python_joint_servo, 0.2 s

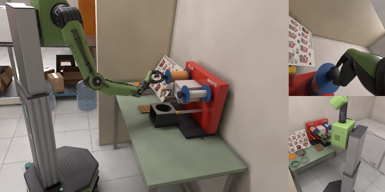R joints 7 20 66 43 -32, 613 -330 269, 92 -38 1, 28 69 67, 20, tips 8 21 124, 16 69 125, 7 45 70, -10 42 62. Torso joints 822. Base. Camera -342 -1272 775, 59 68 -44, 78 -62 8
arm.servo_j([0.123, 0.353, 1.148, 0.743, -0.560])
arm.gripper.move(0.020)
arm.move_thumb(0.008, 0.021, 0.124)
arm.move_index(0.016, 0.069, 0.125)
arm.move_middle(0.007, 0.045, 0.070)
arm.move_ring(-0.010, 0.042, 0.062)
torso.move(0.822)
base.move(0.000, 0.000, 0.000)

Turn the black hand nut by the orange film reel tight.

arm.servo_j([0.133, 0.347, 1.130, 0.749, -0.558])
arm.gripper.move(0.027)
arm.move_thumb(0.014, 0.015, 0.124)
arm.move_index(0.014, 0.075, 0.125)
arm.move_middle(0.007, 0.045, 0.069)
